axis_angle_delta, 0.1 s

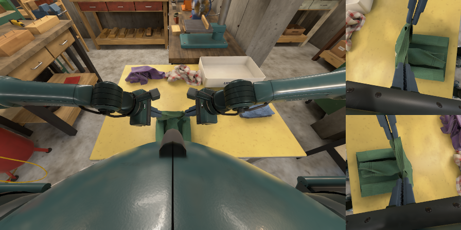R 380 -62 950, 35 47 -81, 92 1 40, 3. L 375 58 950, 36 -47 -81, -92 -1 -40, 3. Base. Head 0 54. Camera 102 0 1324, 58 0 -81, 0 -100 0

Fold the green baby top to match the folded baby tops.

right position: -0.2 0.0 -0.1; rotation: -0.45 -0.58 0.68 0.2; gripper: 0.5
left position: -0.2 0.0 -0.1; rotation: 0.63 -0.62 0.46 0.1; gripper: 0.0
base: 0.0 0.0 0.0
head: 0.0 -0.1
